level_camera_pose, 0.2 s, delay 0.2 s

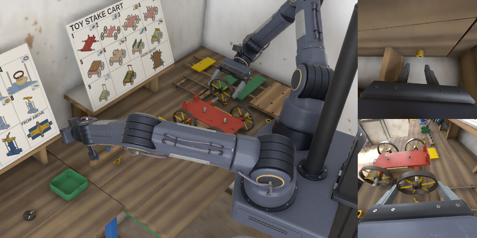R 233 1082 1501, -53 55 -65, -77 0 63, 103. L -319 1115 1257, -48 58 66, -81 0 -58, 39. Base. Camera 1967, 4 64 77, 100 -6 0
R558771625447555435423500563103 L420779564452558566419500442039 B500500500

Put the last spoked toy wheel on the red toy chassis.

R558770625447554435423500563093
